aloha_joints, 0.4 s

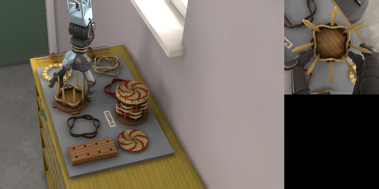R joints -11 72 10 97 -28 26 -87, 603 172 65, -18 -11 -98, -63 78 3, 106, tips 0 -67 175, 30 95 176, 0 62 178, -30 95 176. Torso joints 856. Base. Camera 119 -1235 1315, 38 66 -65, 89 -45 7
[-0.193, 1.250, 0.166, 1.689, -0.497, 0.461, -1.514, 0.70, 0.000, -0.067, 0.175, 0.030, 0.095, 0.176, 0.000, 0.062, 0.178, -0.030, 0.095, 0.176, 0.856, 0.000, 0.000, 0.000]

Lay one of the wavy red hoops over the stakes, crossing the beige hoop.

[-0.166, 1.117, 0.195, 1.780, -0.500, 0.489, -1.529, 0.78, 0.000, -0.075, 0.176, 0.030, 0.112, 0.167, 0.000, 0.069, 0.178, -0.030, 0.112, 0.167, 0.856, 0.000, 0.000, 0.000]
